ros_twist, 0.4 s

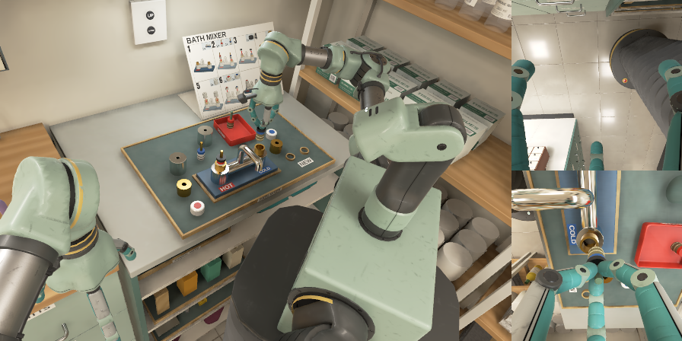R 376 -426 183, 0 0 -100, 51 -86 0, 3, tips 0 -8 146, 9 5 146, -9 4 146. L 379 247 271, 0 0 -100, 0 -100 0, 142, tips 0 82 147, 71 -41 147, -71 -41 147. Base. Camera 115 401 818, 21 -69 -69, -90 -42 14

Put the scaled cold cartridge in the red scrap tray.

right_twist: {linear: {x: 0.177, y: -0.154, z: -0.092}, angular: {x: 0.00, y: -0.01, z: -0.47}}
right_gripper: {position: 0.016}
right_thumb: {thumb_x: 0.000, thumb_y: 0.010, thumb_z: -0.008}
right_index: {index_x: -0.013, index_y: -0.005, index_z: -0.014}
right_middle: {middle_x: 0.011, middle_y: -0.006, middle_z: -0.012}
left_twist: {linear: {x: 0.001, y: 0.000, z: 0.000}, angular: {x: 0.00, y: 0.00, z: 0.00}}
left_gripper: {position: 0.142}
left_thumb: {thumb_x: 0.000, thumb_y: 0.000, thumb_z: 0.000}
left_index: {index_x: 0.000, index_y: 0.000, index_z: 0.000}
left_middle: {middle_x: 0.000, middle_y: 0.000, middle_z: 0.000}
cmd_vel: {linear: {x: 0.000, y: 0.000}, angular: {z: 0.000}}
